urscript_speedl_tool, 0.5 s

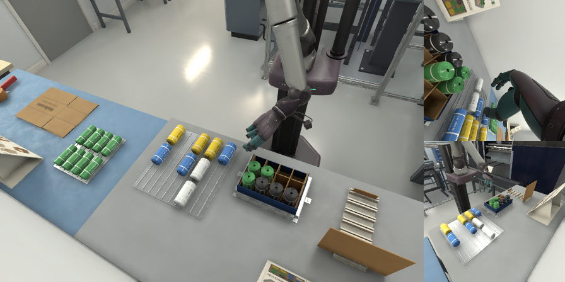R 62 752 586, -65 76 10, -43 -25 -87, 52, tips 15 13 124, 23 81 126, 6 81 125, -10 40 66, -22 39 59. Base. Camera 955, -8 78 62, 99 11 0

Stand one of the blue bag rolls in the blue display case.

speedl(in_tool([-0.056, -0.069, 0.116, 0.56, 0.40, 1.26]), a=5)
rq_move(115)
set_thumb([0.000, 0.000, 0.000])
set_index([0.000, 0.000, 0.000])
set_middle([0.000, 0.000, 0.000])
set_ring([0.000, 0.000, 0.000])
set_little([0.000, 0.000, 0.000])
set_base([0.000, 0.000, 0.000])
